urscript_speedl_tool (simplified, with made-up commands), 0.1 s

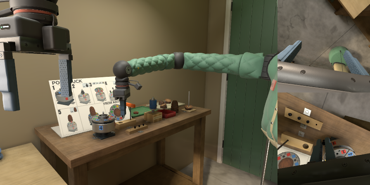R -78 239 892, 0 100 0, -20 0 -98, 9. L -168 55 325, 0 100 0, 30 0 95, 110. Base. Camera 350, 0 16 99, 100 1 0

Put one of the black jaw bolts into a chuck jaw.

right: speedl(in_tool([-0.145, 0.067, -0.079, 0.00, -0.01, -0.41]), a=5)
right: rq_move(255)
left: speedl(in_tool([0.003, -0.002, 0.003, 0.00, 0.00, 0.00]), a=5)
left: rq_move(0)
set_base([0.000, 0.000, 0.00])
